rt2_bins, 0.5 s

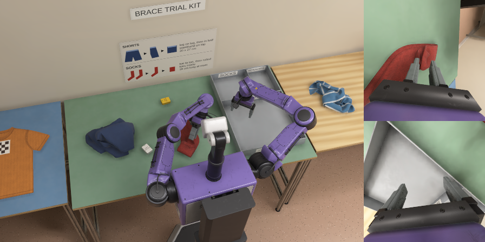R 463 -332 152, 0 0 -100, 71 71 0, 93. L 440 -47 63, -42 45 -79, -54 57 61, 28. Base. Camera -659 380 1770, 57 -19 -80, -30 -95 1

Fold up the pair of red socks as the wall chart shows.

0 128 128 128 128 128 128 2 128 128 142 118 120 128 155 128 128 128
